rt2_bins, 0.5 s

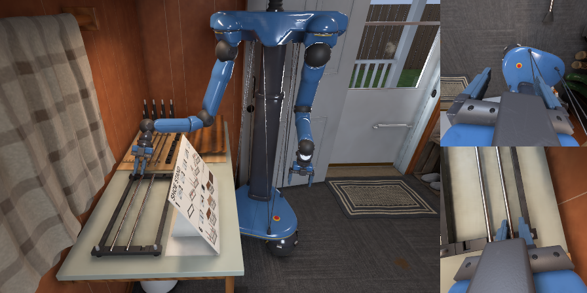R 537 -529 848, 59 0 -81, 28 -94 20, 23. L 232 231 713, 0 0 -100, 10 -100 0, 94. Base. Camera 1357 120 1549, -83 -24 -50, -28 96 -1

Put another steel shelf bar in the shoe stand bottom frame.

0 39 91 136 130 129 127 193 128 128 128 128 128 128 0 128 128 128
